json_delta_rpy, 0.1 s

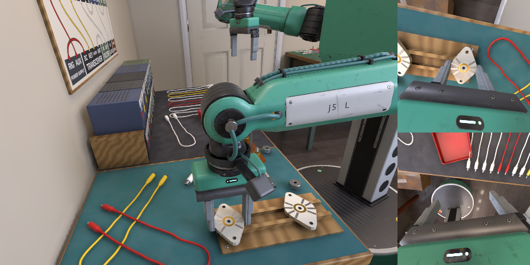R 444 -232 219, 0 0 -100, 0 -100 0, 110. L 801 236 28, 0 1 -100, 96 -29 0, 54. Base. Camera 956 490 359, -35 -82 -46, -90 43 -7

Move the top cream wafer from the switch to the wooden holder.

{"left": {"position": {"x": -0.5, "y": 0.1, "z": 0.1}, "grip": 0.60}}
